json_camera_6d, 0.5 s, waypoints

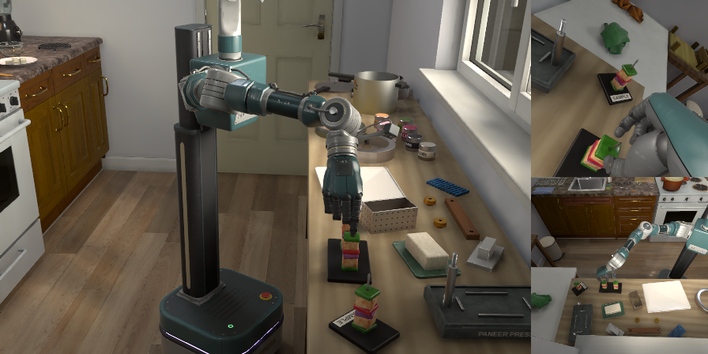R 175 97 1149, 8 92 37, -10 38 -92, 15, tips 15 26 125, 15 67 125, 6 44 73, -10 40 65, -22 39 59. Base. Camera 1500, 1 -92 -38
{"arm": {"position": [0.175, 0.097, 1.149], "rotation": [0.991, -0.039, -0.126, -0.102, 0.378, -0.920], "gripper": 0.015, "thumb": [0.015, 0.026, 0.125], "index": [0.015, 0.067, 0.125], "middle": [0.006, 0.044, 0.073], "ring": [-0.010, 0.040, 0.065], "little": [-0.022, 0.039, 0.059]}, "base": [0.000, 0.000, 0.000]}

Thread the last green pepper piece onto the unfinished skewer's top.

{"arm": {"position": [0.161, 0.015, 1.182], "rotation": [0.991, -0.039, -0.126, -0.102, 0.377, -0.921], "gripper": 0.030, "thumb": [0.015, 0.016, 0.124], "index": [0.015, 0.078, 0.125], "middle": [0.006, 0.044, 0.074], "ring": [-0.010, 0.040, 0.066], "little": [-0.021, 0.039, 0.060]}, "base": [0.000, 0.000, 0.000]}
